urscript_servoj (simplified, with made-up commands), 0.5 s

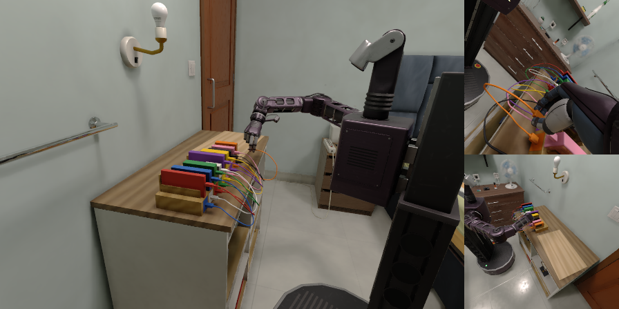R joints 100 40 -97 90 -46 66 106, 477 -52 888, 8 13 -99, -39 92 8, 8, tips 13 29 104, 20 50 106, 6 49 105, -8 35 48, -18 35 43. Torso joints 510. Base. Camera -64 755 1214, 59 -73 -34, -77 -64 3
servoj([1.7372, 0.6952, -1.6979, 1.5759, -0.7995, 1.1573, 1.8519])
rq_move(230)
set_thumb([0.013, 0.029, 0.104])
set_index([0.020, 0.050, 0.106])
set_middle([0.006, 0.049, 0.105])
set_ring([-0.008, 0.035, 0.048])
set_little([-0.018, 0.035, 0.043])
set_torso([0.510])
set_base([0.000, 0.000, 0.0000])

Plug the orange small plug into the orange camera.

servoj([1.6786, 0.5678, -1.6826, 1.2226, -0.7938, 1.3000, 1.6549])
rq_move(255)
set_thumb([0.015, 0.046, 0.098])
set_index([0.018, 0.041, 0.103])
set_middle([0.005, 0.041, 0.102])
set_little([-0.018, 0.034, 0.043])
